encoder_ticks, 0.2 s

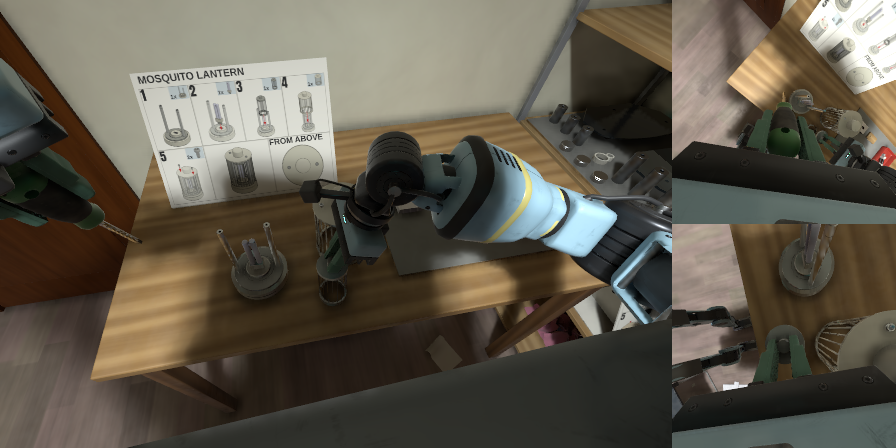R joints 81 34 -66 112 -106 83 -19, 439 -67 889, 1 37 -93, 100 -2 0, 16. L joints 150 48 -96 129 -79 90 109, 403 190 1140, 35 4 -94, 45 -88 14, 32. Torso joints 435. Base. Head -12 52. Camera 172 -16 1338, 60 -13 -79, -21 -98 0
2965,2440,1300,3327,838,2987,1834,16,3754,2598,953,3521,1154,3070,3284,32,435,0,0,2048,1912,2641

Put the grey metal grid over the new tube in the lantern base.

2979,2440,1309,3335,853,3002,1843,12,3754,2598,954,3521,1154,3070,3284,0,435,0,0,2048,1912,2641
